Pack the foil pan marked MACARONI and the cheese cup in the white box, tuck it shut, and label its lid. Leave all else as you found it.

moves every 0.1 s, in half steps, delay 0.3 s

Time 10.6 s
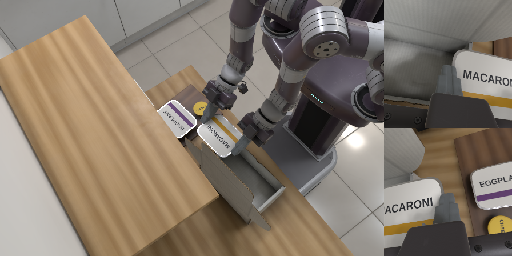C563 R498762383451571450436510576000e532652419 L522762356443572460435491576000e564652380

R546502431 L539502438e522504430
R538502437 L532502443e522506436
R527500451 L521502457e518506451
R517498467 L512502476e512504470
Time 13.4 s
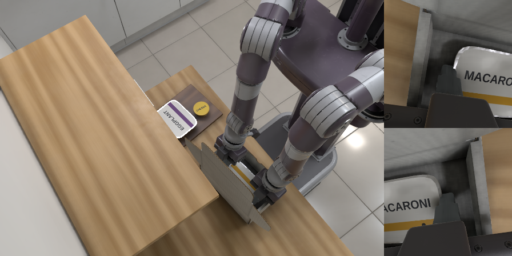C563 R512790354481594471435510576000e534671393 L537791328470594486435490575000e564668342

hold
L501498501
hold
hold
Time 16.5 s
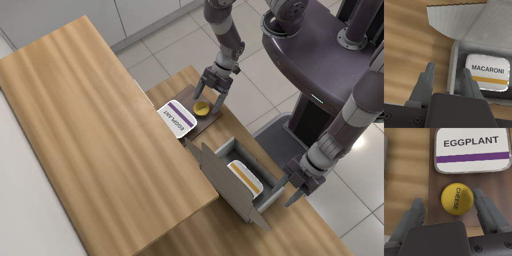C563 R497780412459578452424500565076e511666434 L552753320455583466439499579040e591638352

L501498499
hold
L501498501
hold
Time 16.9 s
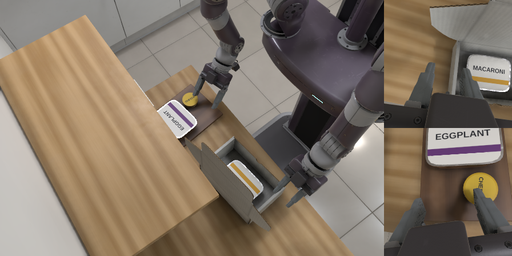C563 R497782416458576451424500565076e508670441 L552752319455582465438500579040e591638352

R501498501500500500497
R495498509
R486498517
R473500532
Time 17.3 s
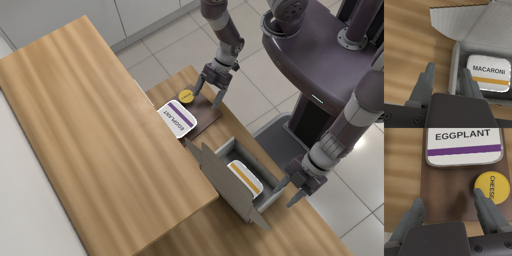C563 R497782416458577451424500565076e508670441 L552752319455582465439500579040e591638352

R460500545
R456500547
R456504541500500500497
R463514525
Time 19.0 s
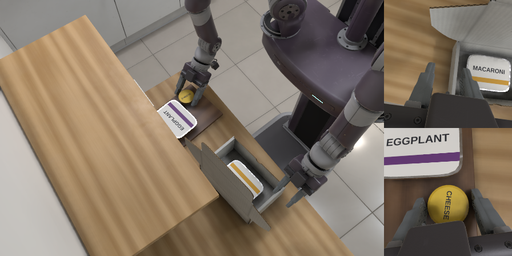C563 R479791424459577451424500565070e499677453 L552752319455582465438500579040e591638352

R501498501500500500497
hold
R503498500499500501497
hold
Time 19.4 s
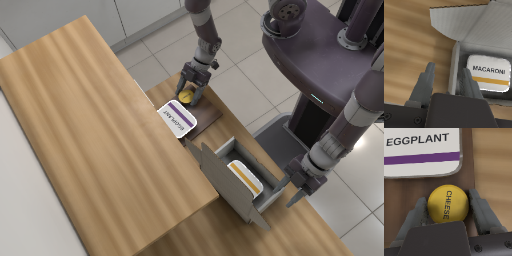C563 R479791424459577451424500565064e499677453 L552752319455582465438500579040e591638352

R501498501500500500497
hold
hold
hold
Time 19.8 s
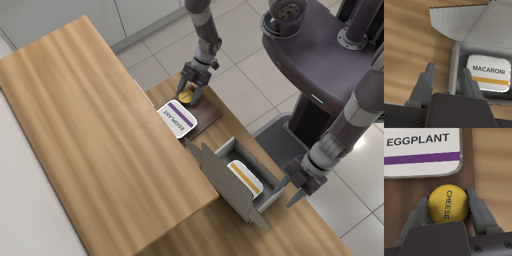C563 R479791424458576451424500565059e499677453 L552752319455582465438500579040e591638352

hold
R503496500
R503488500
R503478500
R503460494
R502444486
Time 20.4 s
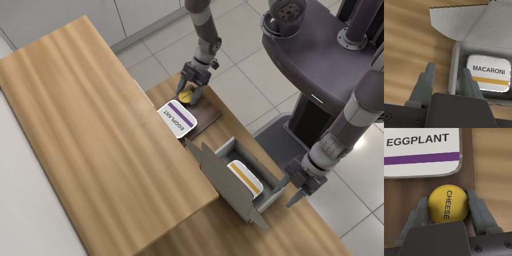C563 R479790424459577451424500565058e499677453 L552752319455582465438500579040e591638352

R502438466
R500438445
R498444432
R497452431
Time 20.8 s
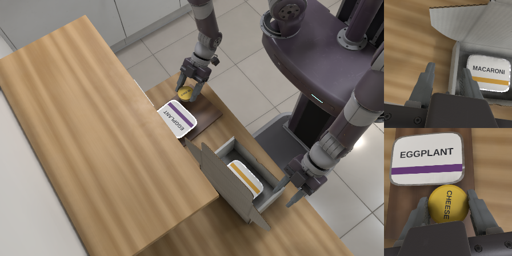C563 R479782423459577451424500565058e502669451 L552752319455582465438500579040e591638352

R497462445
R499474463
R500486483
hold
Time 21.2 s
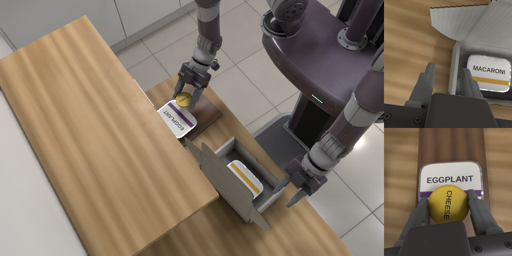C563 R478769407458577451424500565058e510657440 L552752319455582465438500579040e591638352

hold
R501500501
hold
hold
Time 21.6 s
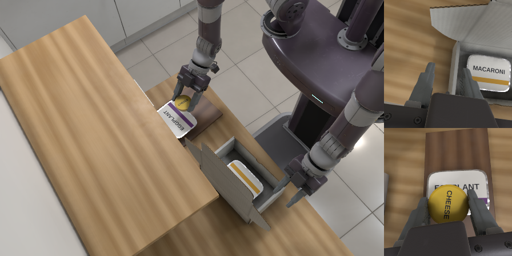C563 R478767404459577451424500565058e513654437 L552752319455582465438500579040e591638352

R504498501
hold
hold
hold
B497502501
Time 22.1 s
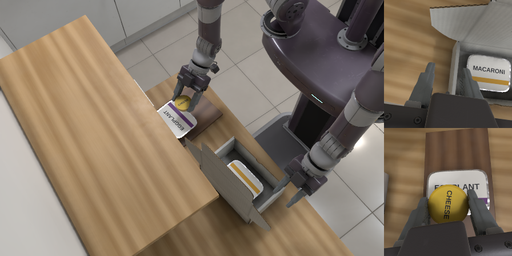C563 R478767404459577451424500565058e513655437 L552752319455582465438500579040e591638352

B489510505
B477520509
B467528513
B463532515
B466530514
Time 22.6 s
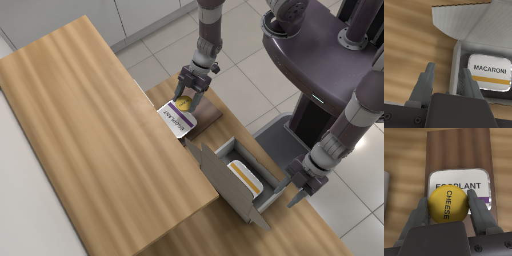C563 R480768403459577450423501564058e515655436 L554752319456582465438500578040e594638352

B475522511
B487511506
hold
hold
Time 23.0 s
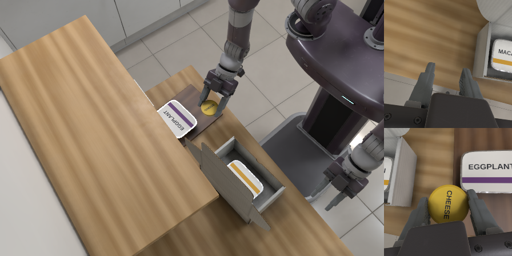C563 R503766397461576449421500561058e535654432 L581752316456582463435499576040e617638351

hold
hold
hold
hold
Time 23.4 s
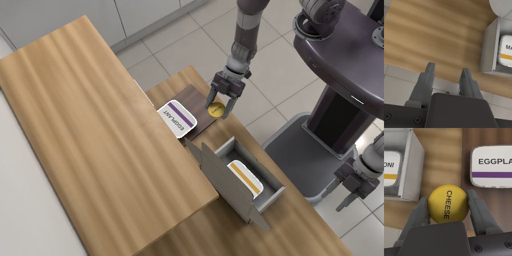C563 R505767396462577448420501560058e538655431 L584752316457582462434500575040e622638351

hold
hold
R507496487 L490498502499506501500
R515492470 L482498502499514504500
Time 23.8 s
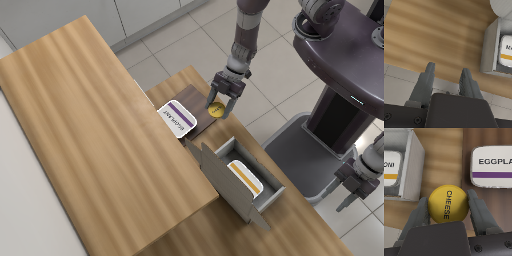C563 R506767396461577448420500560058e539655431 L585752315457582462434500575040e622638351

R524488443 L469496501500526508500
R532484420 L452492499499536510500
R538484404 L440488496496544513500
R542484397 L436484495495550514500
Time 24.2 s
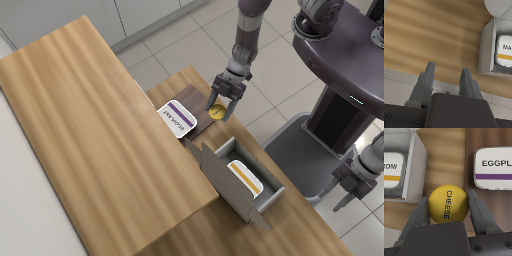C563 R507767393462577448420501560058e540654428 L582752316454581464438500578040e622638350

R547490393500500500500 L436476489493554513500
R547498393 L439470486490554513500
R542512400 L443466482488552510500
R537526408 L446462479487552507484
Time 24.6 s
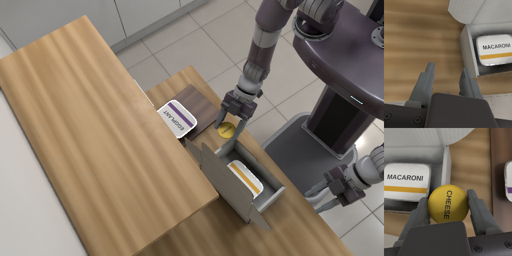C563 R515764372461577449420500560058e550653415 L570750315439576480466497594040e620640344

R522544427 L448460476487552505500
R507558446 L454462473487550499500
R496562469 L457466473489550495500
R491556486 L458472474490550490500
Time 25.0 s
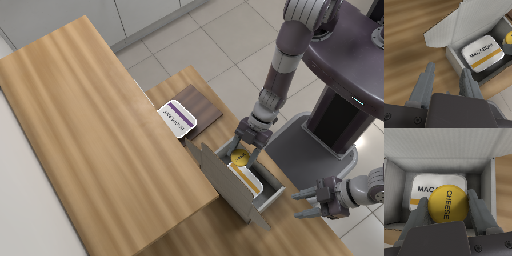C563 R524767350461577449421500561058e559658402 L557743310429571501505504600032e618642338

R490542496 L463482478491548483500
R492528500 L466494481494546480500
R496516502 L469506487498544479500
R499510501500500500518 L473514491499538480500
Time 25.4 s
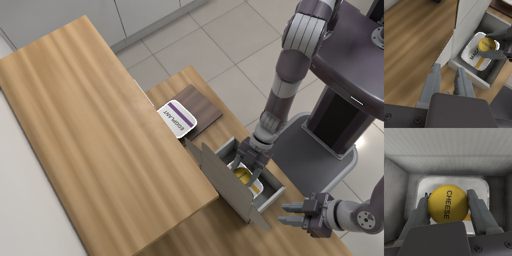C563 R524779341462577449420500561058e558670393 L547736304436574521542511590024e614646333

L482514496501526484500
L489510500501516490500
L494504503498508496500
hold
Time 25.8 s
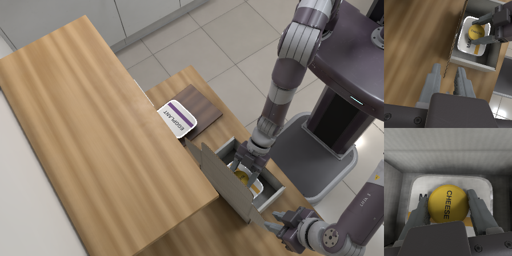C563 R523784340462577449420501561058e557675392 L540737300459583537570503571024e604660327

hold
hold
hold
hold
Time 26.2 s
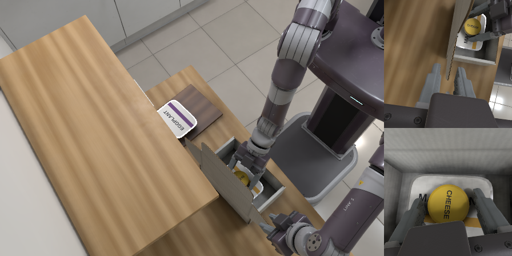C563 R523784340462577449420501561076e557675392 L538739299466585540576500565024e601666325

hold
R504488507
R507474510
R512456514499498501500
R510440518500494503500
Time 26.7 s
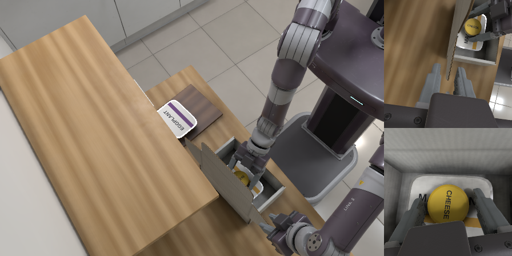C563 R523784340462577449420501561076e557675392 L538739299465585540576500565024e601666325

R505430524500488503500
R495428528499482504500
R483432533497472509500
R471438533496466510500
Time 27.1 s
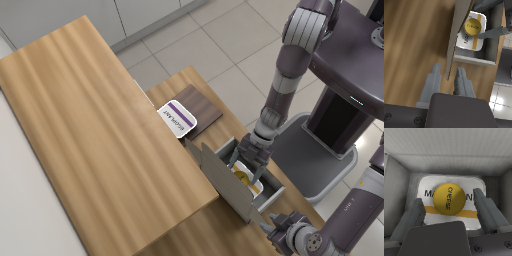C563 R525774343462576447418500558076e559666395 L538739299465585540576500565024e601666325

R466442534496464513500
R463444534496462513500
R460444534496462513500
R458446532498462514500
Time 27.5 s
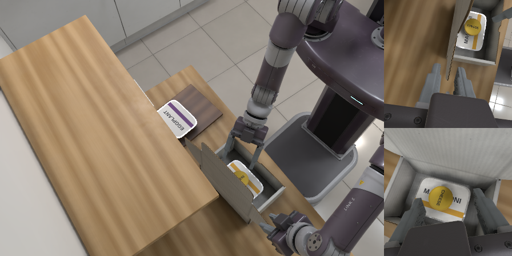C563 R521759350470573438408495539076e556655407 L538739299465585540576500565024e601666325

R457450531499460516500
R455454527500460514500
R454458523502460513500
R451462520505460513460
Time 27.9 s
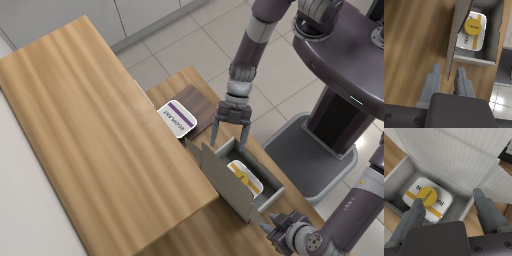C563 R512747357481569430402485511076e549647418 L538739300465585540576500565024e601666325

R451472514509458511460
R449480507512458508462
R451490503516458504500
R455496498521458498500
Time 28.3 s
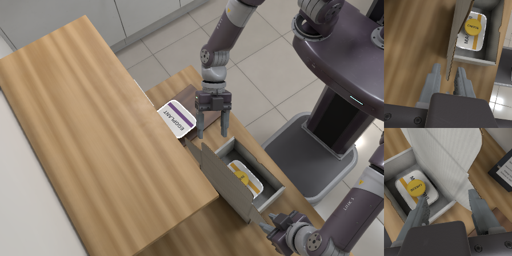C563 R501739362496569428405475481047e541644425 L538739300465585540576500565024e601666325

R459502497524462495500
R466506495524468495500
R479506496518478495500
R489504497511488497500
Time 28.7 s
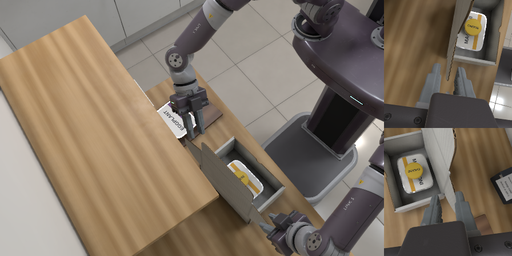C563 R490737362517578440416479449024e531650424 L538739300465585540576500565024e601666325

R499500499504494498500
R503500500
hold
R501498501500500500500
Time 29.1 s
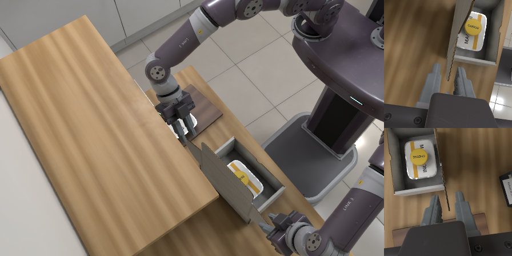C563 R485739361528584454424489436024e525660419 L538739300465585540576500565024e601665325

hold
hold
R507508496500500500496 L503502506500500500496
R511518491 L502508510
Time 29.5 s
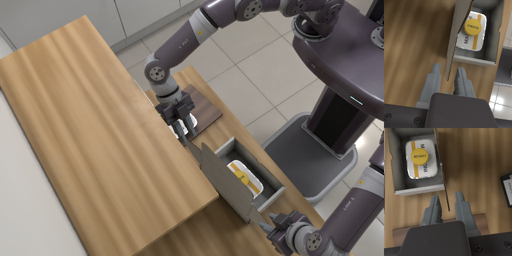C563 R485739361528584454425490435024e524661418 L538739300465585540576500565024e601666325

R515530484500500500497 L498518517500500500497
R518538478501500499500 L495526520
R516538477503500497496 L491530519500500500496
R515534481503500497500 L488530519
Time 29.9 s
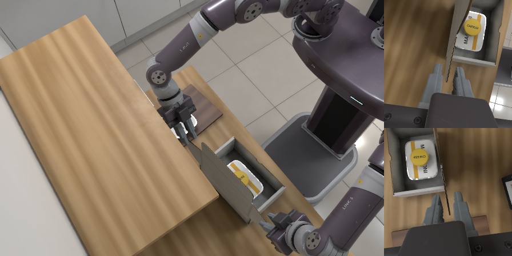C563 R486741360528584454425490435020e524662417 L538740300466585540576500565020e601665325

R511524488 L491524516
R510516493501500499497 L496516510500500500497
R506506497 L502506507
R503500500500500500497 L502500504499500501497
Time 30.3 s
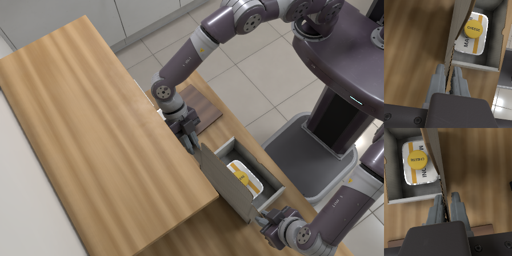C563 R489750355530584456425493435013e524668413 L535747305466585540576499565013e598667326

L501498501
L501498501500500500497
hold
R501498501500502500500 L501498501500498500500
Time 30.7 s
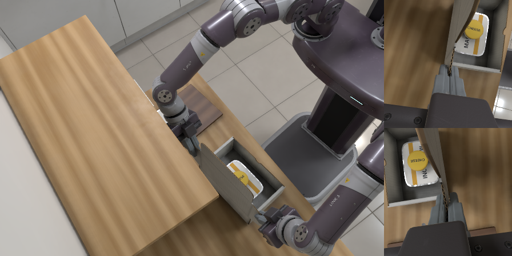C563 R490752354531584456425494435008e524669412 L535749306466585540576500565004e597668327

R504498501499506501500 L503498503500494503500
R509498505494514503500 L506500505497486506500
R516500509490524505500 L509500511496476510506
R520500511489534506500 L512502517495466511500
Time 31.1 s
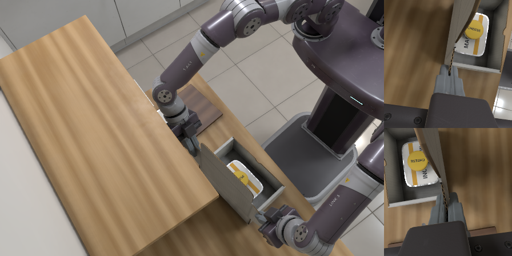C563 R490752354531584456424494435007e524669412 L535749306465585540575500566002e597668327

R524502512489538506500 L513502518496460513500
R524502512486540506500 L515502519496460513500
R524502512487542505500 L512502519496458513500
R523504511489542503500 L509502520496458513500
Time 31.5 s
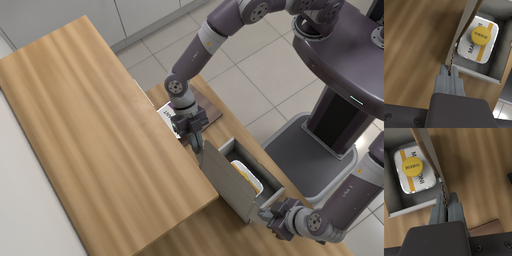C563 R493752356518582446413487453007e527661415 L537749308452583528560508580002e601659330

R523504508489542500500 L509502520499458513506
R523504505490542499500 L509504520502458513500
R521504504490542499500 L506504520502460513500
R521504504489542497500 L506504520502460513500
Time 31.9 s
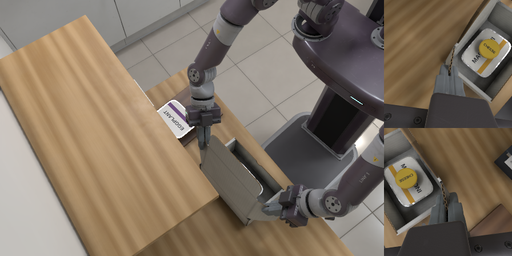C563 R496752358499577436404482480007e534653419 L539750311439579510534515593002e605650336

R518504504489542497500 L506504520502460513500
R517504502489540497500 L505504518503460514500
R517504500487540496500 L500502517505460513500
R516504498487542496500 L498502514506460511500
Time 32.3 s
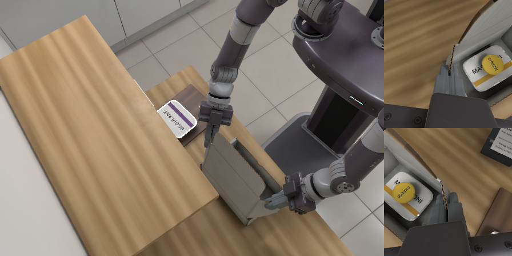C563 R500753360476571433403484517007e541652419 L541751314432572487497515599003e607649343

R516504498489542495500 L496502513506460511500e477508530
R516504498489540495500 L496502513507460513500e473506529
R516504498487540493500 L497502511506458514500
R516504498487540493500 L497502511506458514500
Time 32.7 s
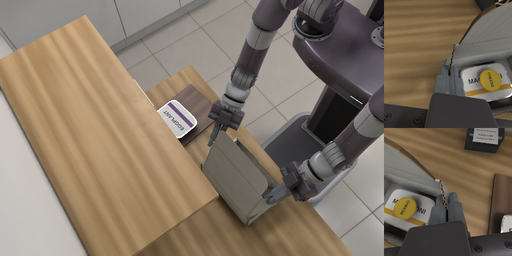C563 R503754360457565437413489549007e549653417 L542752317432566467465510593003e605651351

R514504500484538496500 L499504513505462515500
R513508501482534502500 L502508513500468517500
R516514507479522510500 L507514513494478521500
R517520514475510521500 L512520514484490526500
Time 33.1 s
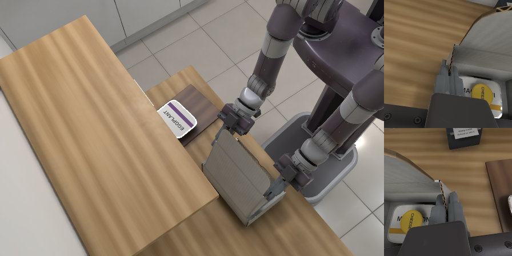C563 R506754359442561447432499573007e556655413 L541753320439561450437500578003e600652358

R517524516475500526500 L517522514475500526500
R515524517478494529500 L517522514472506523506
R512522514484494523500 L513518510479506516500
R507516510489496514500 L509512505486504509500
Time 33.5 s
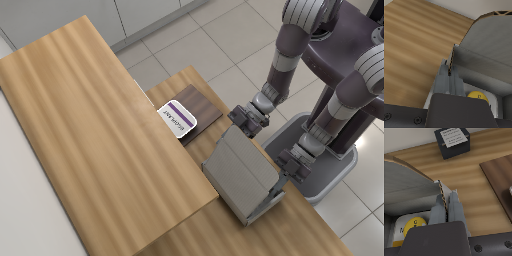C563 R509757361429545446442505581008e559662407 L544757323436545438428494569003e594661363

R504508507495498506500 L506506503493502504500
R503504503
L500498500499498499500
hold
